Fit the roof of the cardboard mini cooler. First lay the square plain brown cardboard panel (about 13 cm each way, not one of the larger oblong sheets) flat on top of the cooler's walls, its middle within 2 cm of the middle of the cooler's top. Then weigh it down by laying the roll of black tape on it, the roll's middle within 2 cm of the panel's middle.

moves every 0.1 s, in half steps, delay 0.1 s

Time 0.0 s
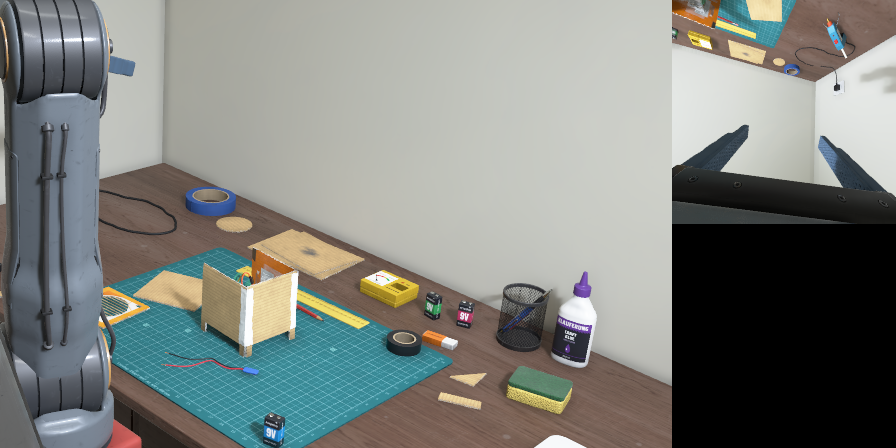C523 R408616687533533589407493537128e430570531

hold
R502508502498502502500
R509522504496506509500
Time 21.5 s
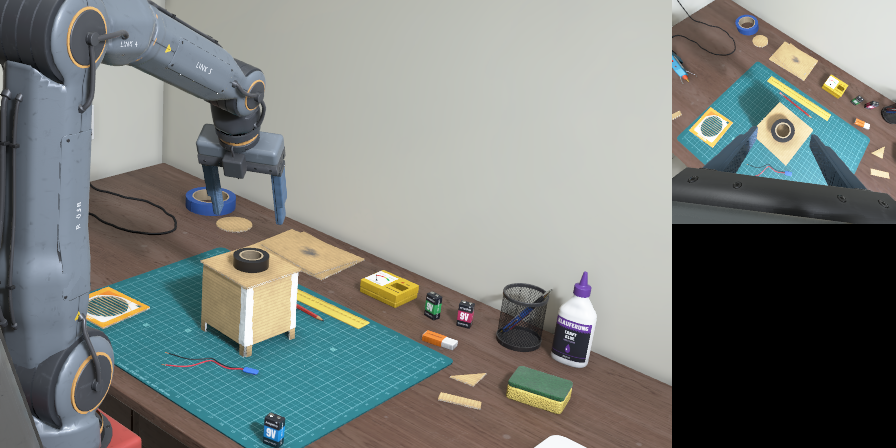C523 R475671666510590543598500478095e425569547

hold
hold
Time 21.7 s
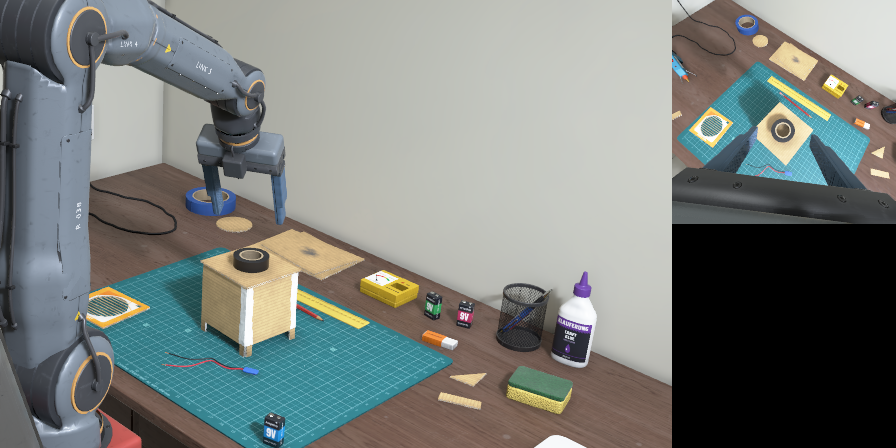C523 R475671666510590543598500478095e425569547

hold
hold
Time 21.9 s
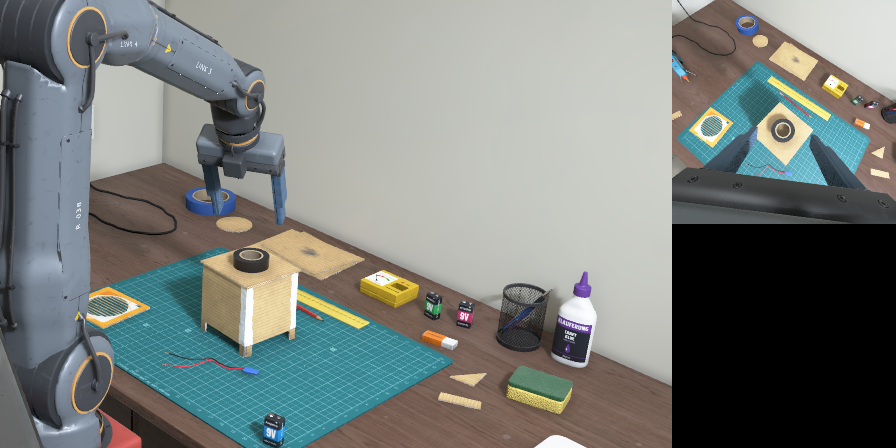C523 R475671666510590543598500478095e425569547

hold
hold
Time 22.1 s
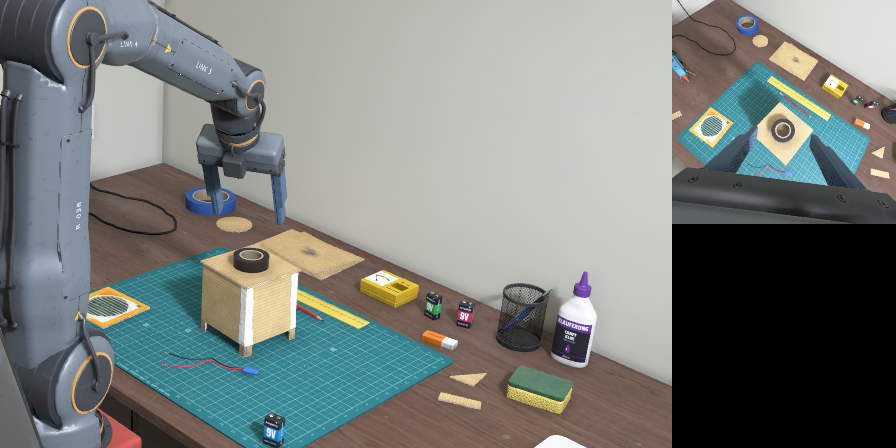C523 R475671666510590543598500478095e425569547

done
